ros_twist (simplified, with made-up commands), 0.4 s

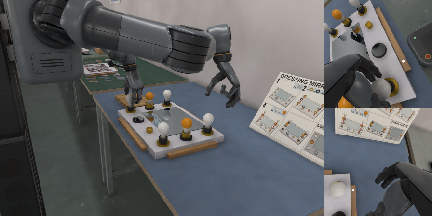R 587 -188 214, -36 21 -91, 67 -63 -40, 68, tips 16 5 124, 27 89 125, 6 89 124, -13 40 66. L 396 253 107, -3 40 -91, -25 88 40, 54, tips 17 -12 124, 27 -81 125, 6 -82 125, -13 -40 67. Base. Camera 20 -869 507, 41 84 -36, 90 -44 1

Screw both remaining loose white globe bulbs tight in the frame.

right_twist: {linear: {x: 0.000, y: 0.000, z: 0.000}, angular: {x: 0.00, y: 0.00, z: 0.00}}
right_gripper: {position: 0.067}
right_thumb: {thumb_x: 0.000, thumb_y: 0.000, thumb_z: 0.000}
right_index: {index_x: 0.000, index_y: 0.000, index_z: 0.000}
right_middle: {middle_x: 0.000, middle_y: 0.000, middle_z: 0.000}
right_ring: {ring_x: 0.000, ring_y: 0.000, ring_z: 0.000}
left_twist: {linear: {x: 0.007, y: 0.003, z: 0.001}, angular: {x: -0.01, y: 0.03, z: 1.98}}
left_gripper: {position: 0.054}
left_thumb: {thumb_x: 0.000, thumb_y: 0.000, thumb_z: 0.000}
left_index: {index_x: 0.000, index_y: 0.000, index_z: 0.000}
left_middle: {middle_x: 0.000, middle_y: 0.000, middle_z: 0.000}
left_ring: {ring_x: 0.000, ring_y: 0.000, ring_z: 0.000}
cmd_vel: {linear: {x: 0.000, y: 0.000}, angular: {z: 0.000}}
